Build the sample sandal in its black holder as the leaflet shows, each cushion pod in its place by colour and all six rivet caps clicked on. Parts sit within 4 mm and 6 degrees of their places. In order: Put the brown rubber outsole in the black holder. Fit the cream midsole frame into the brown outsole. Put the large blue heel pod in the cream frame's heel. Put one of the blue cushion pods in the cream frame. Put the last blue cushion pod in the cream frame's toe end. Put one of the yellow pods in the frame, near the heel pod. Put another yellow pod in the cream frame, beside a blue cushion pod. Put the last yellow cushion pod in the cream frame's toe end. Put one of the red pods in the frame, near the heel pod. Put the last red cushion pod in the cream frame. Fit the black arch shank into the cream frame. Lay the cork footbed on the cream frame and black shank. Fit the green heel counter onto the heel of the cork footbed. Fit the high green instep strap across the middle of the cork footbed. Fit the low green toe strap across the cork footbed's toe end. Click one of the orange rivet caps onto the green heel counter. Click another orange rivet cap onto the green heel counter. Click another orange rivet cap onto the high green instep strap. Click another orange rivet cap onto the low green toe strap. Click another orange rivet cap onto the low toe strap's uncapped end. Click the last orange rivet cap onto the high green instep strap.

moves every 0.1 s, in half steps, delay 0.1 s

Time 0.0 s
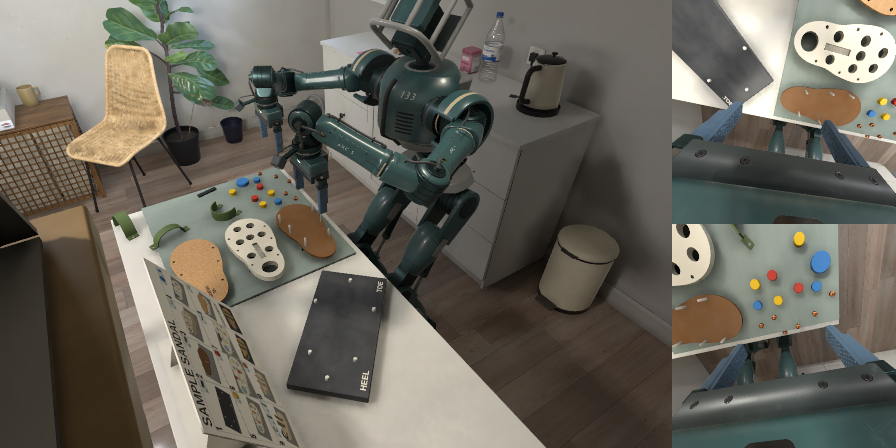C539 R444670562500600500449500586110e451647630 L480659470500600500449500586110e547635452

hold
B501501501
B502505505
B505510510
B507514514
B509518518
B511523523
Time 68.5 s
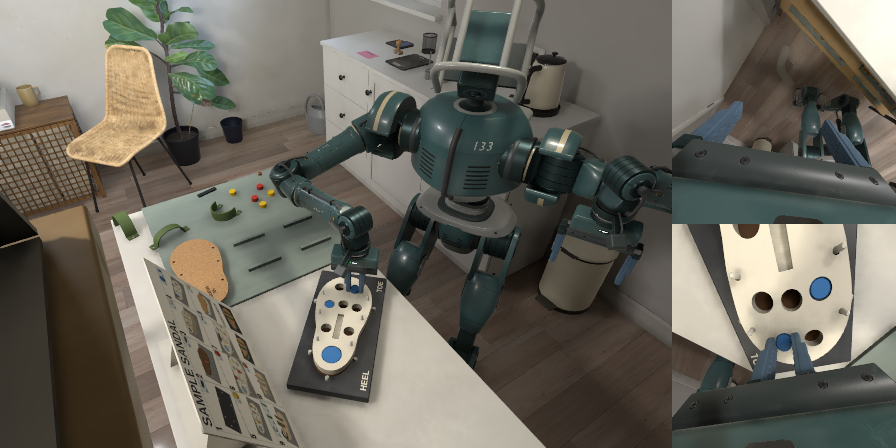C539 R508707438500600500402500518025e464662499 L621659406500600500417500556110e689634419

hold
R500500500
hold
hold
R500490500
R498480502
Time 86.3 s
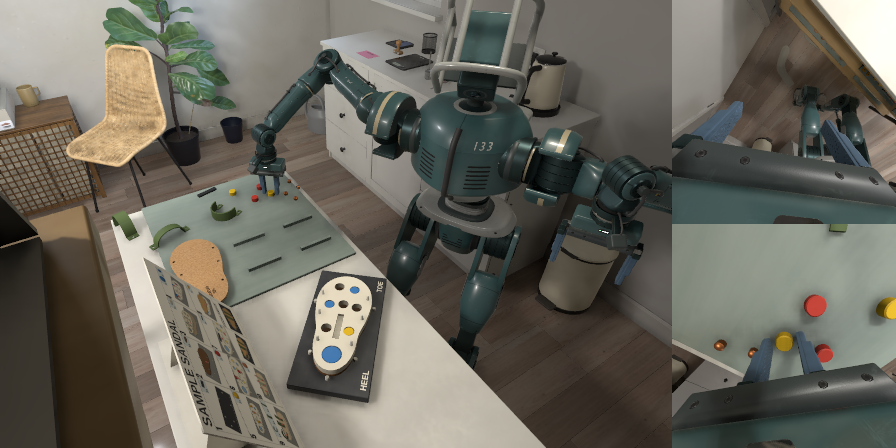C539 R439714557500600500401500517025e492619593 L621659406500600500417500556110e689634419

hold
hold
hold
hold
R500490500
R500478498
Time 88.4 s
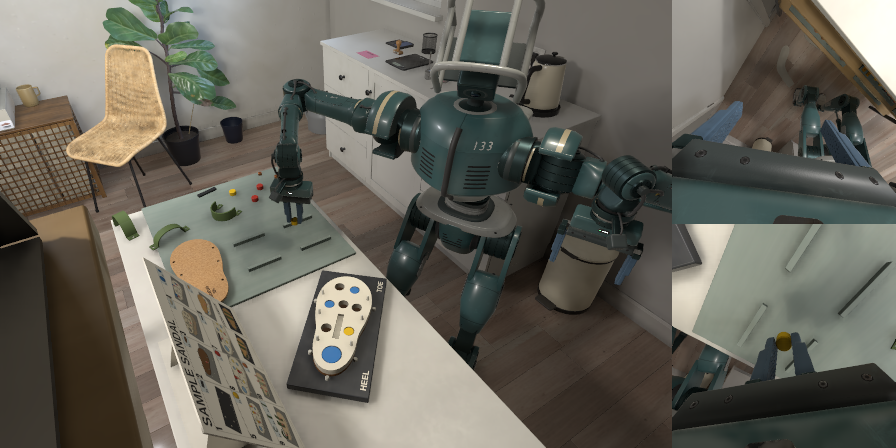C539 R468698492500600500402500517021e464637567 L621659406500600500417500556110e689634419

R543494406
R545494407
R546496405
R546498405e482530387
R546500405e492524387
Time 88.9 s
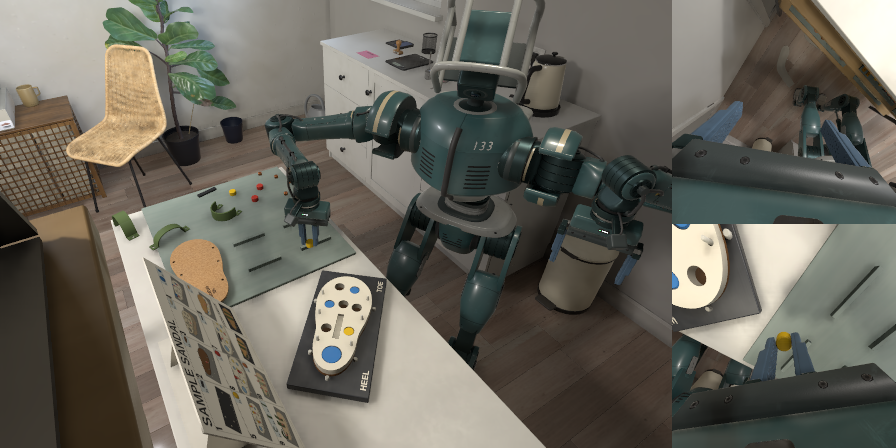C539 R481697466500600501402500517021e455650536 L621659406500600500417500556110e689634419

R545500407498502500500
R545502407
R546504405
R545508407
R544512414
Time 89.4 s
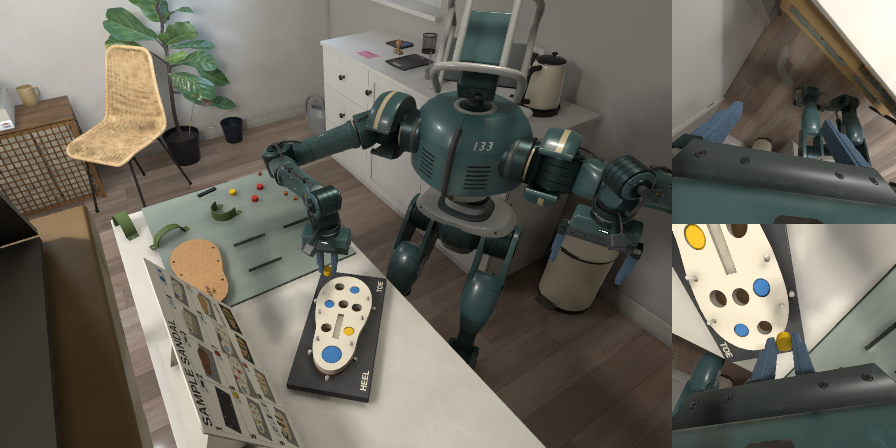C539 R493698440500600501402500518021e459655505 L621659406500600500417500556110e689634419

R538516424
R528520444
R517522464
R507516485
hold
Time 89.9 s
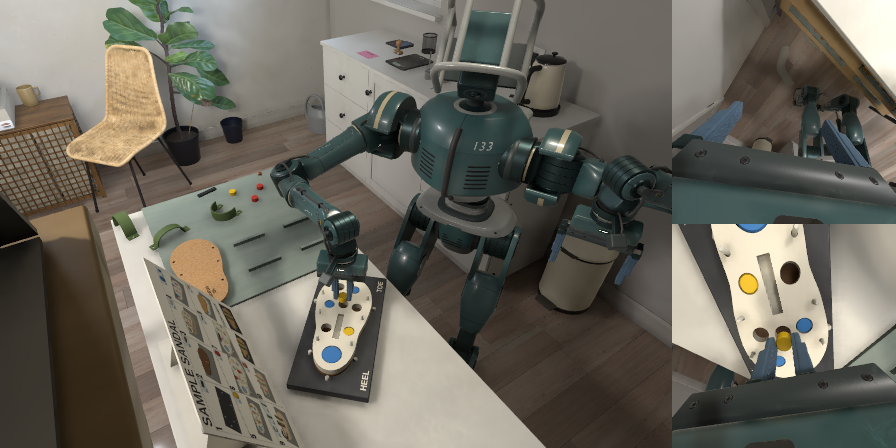C539 R500702427500600500402500518021e466658493 L621659406500600500417500556110e689634419

hold
hold
hold
R502504500
R502510500
R502512500
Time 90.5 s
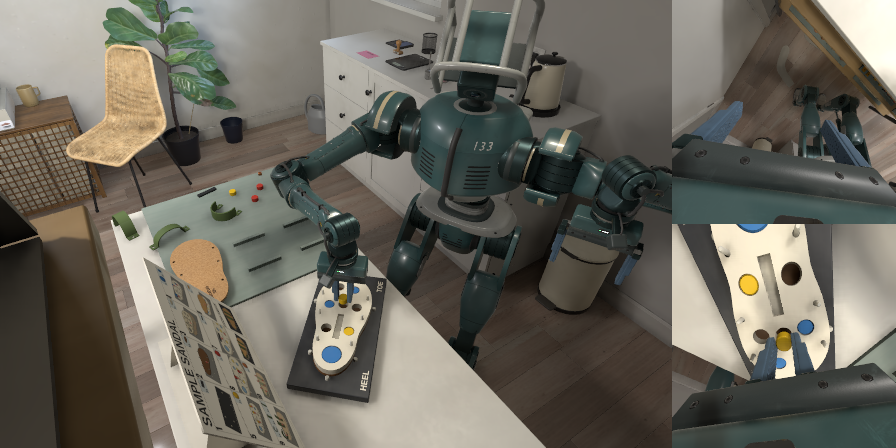C539 R500703427500600500402500518021e466659493 L621659406500600500417500556110e689634419

R500510500
R500510500
R500512500
R500512500
R500510500
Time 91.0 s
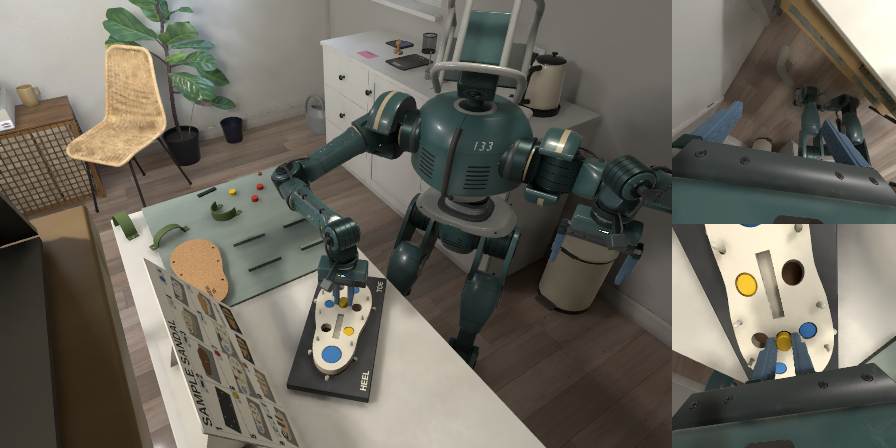C539 R501706426500600499402500518022e466660493 L621659406500600500417500556110e689634419

R500510502
R500508502502500500510
R499506504502500500508
R500498500500500500500
R500494498498500500500
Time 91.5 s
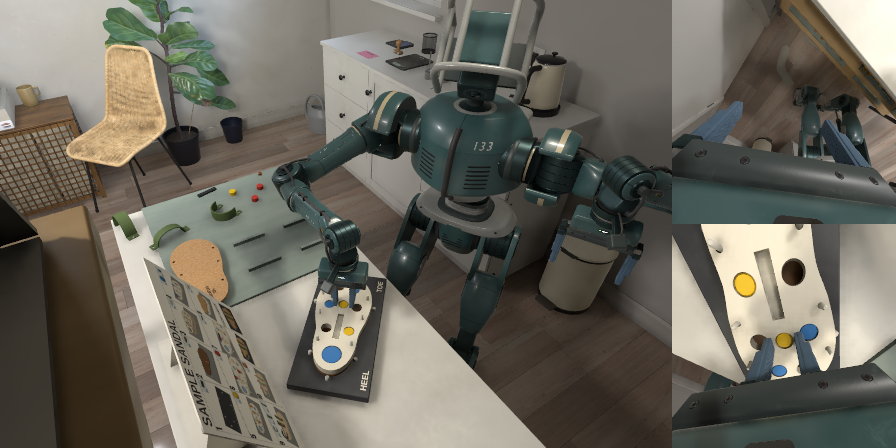C539 R500707426500600499402500518030e466660493 L621659406500600500417500556110e689634419

hold
hold
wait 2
R500486500
R498472502
R489464514
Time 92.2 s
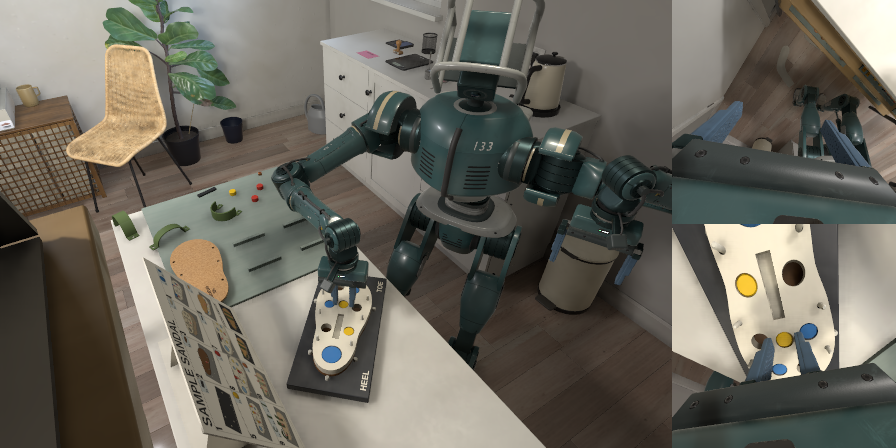C539 R500704427500600499402500518030e466659493 L621659406500600500417500556110e689634419

R477466535
R459472558
R446478576500500500507
R440484585
R437490588
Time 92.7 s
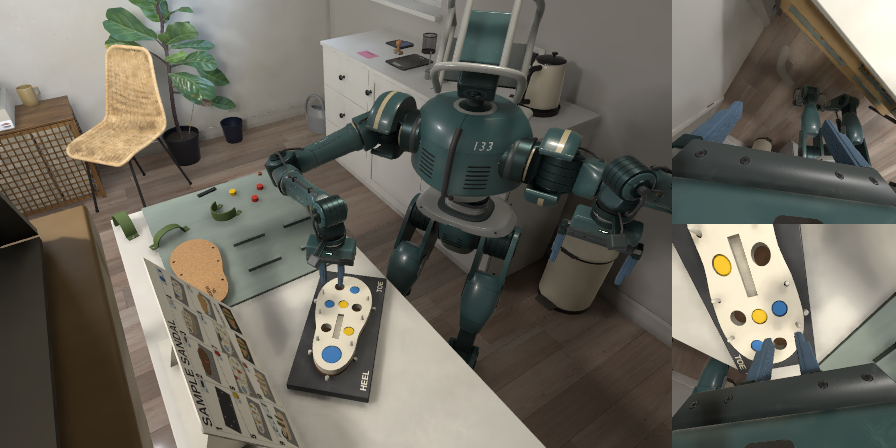C539 R489696443500600499402500518037e458655511 L621659406500600500417500556110e689634419

R437494588
R437496588
R435496588
R437500588
R437500590502498500500
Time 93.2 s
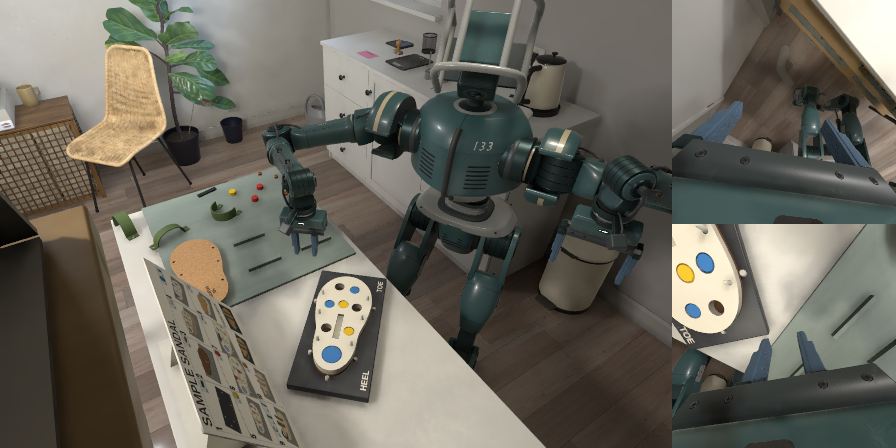C539 R473695465500600499402500518037e456649541 L621659406500600500417500556110e689634419

R437502590
R437502588
R437504588
R435504588
R435506588
